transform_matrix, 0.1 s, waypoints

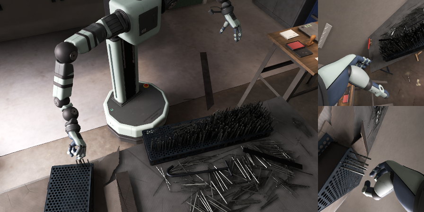R 370 -716 150, 28 -80 -53, 96 28 9, 8, tips 15 25 91, 15 54 92, 5 37 62, -8 34 55. L 504 220 409, 0 0 -100, -100 0 0, 81, tips 13 10 103, 18 -89 104, 3 -89 105, -11 -90 102. Base. Camera 987 -880 1161, -42 49 -76, 73 68 4
right matrix: -0.078 0.956 0.284 0.370 0.532 0.281 -0.799 -0.716 -0.843 0.089 -0.530 0.150; gripper: 0.008; thumb: 0.015 0.025 0.091; index: 0.015 0.054 0.092; middle: 0.005 0.037 0.062; ring: -0.008 0.034 0.055
left matrix: 0.000 -1.000 -0.002 0.504 -1.000 0.000 0.001 0.220 -0.001 0.002 -1.000 0.409; gripper: 0.081; thumb: 0.013 0.010 0.103; index: 0.018 -0.089 0.104; middle: 0.003 -0.089 0.105; ring: -0.011 -0.090 0.102
base: 0.000 0.000 0.000

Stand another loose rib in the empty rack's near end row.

right matrix: -0.081 0.956 0.283 0.369 0.543 0.280 -0.791 -0.716 -0.836 0.090 -0.542 0.153; thumb: 0.015 0.024 0.091; ring: -0.008 0.034 0.056
left matrix: 0.000 -1.000 -0.001 0.504 -1.000 0.000 0.000 0.221 0.000 0.001 -1.000 0.409
